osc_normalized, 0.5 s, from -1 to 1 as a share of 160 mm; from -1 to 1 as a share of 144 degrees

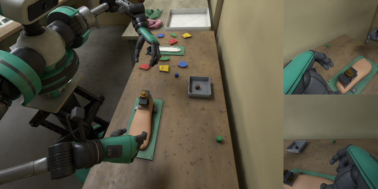R 488 -249 145, 1 77 -64, 100 -1 0, 33, tips 15 14 124, 15 79 126, 6 44 74, -10 40 66, -21 40 59. L 464 55 207, -19 -54 -82, -93 38 -3, 60, tips 15 -9 125, 23 -84 126, 6 -84 125, -10 -41 66, -22 -39 60. Base. Camera 626 -513 595, -23 68 -70, 97 22 -11

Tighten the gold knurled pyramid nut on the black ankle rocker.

[0.000, 0.000, 0.000, 0.000, 0.000, 0.000, 0.31, 0.000, 0.000, 0.000, 0.000, 0.000, 0.000, 0.000, 0.000, 0.000, 0.000, 0.000, 0.000, 0.000, 0.000, 0.000, -0.008, 0.099, 0.023, -0.024, 0.015, 0.026, -0.25, 0.000, 0.000, 0.000, 0.000, 0.000, 0.000, 0.000, 0.000, 0.000, 0.000, 0.000, 0.000, 0.000, 0.000, 0.000, 0.000, 0.000, 0.000]
